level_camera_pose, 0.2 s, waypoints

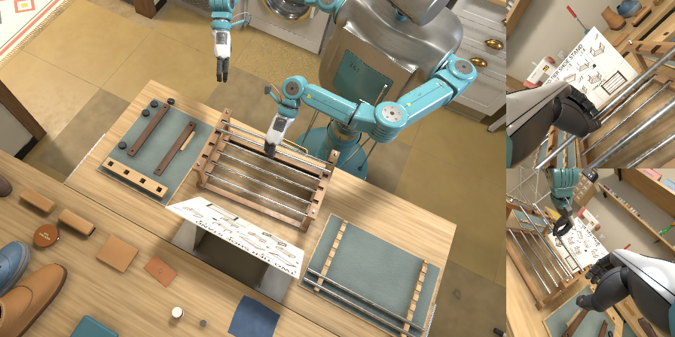R -47 988 821, -2 96 -29, -5 -29 -95, 37, tips 15 21 125, 21 73 126, 4 73 126. L 118 1062 577, 1 100 -9, 39 8 92, 7, tips 15 -36 124, 21 -58 125, 5 -59 125. Base. Camera 1271, 5 90 43, 100 -5 0
R488747455498596471495471405037t500500500i500500500m500500500 L529766394501600491539508592007t500500500i500500500m500500500 B500500500

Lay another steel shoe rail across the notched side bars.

Ri500501500 L529767394502599490538508592000t502487495i499508497m500504498
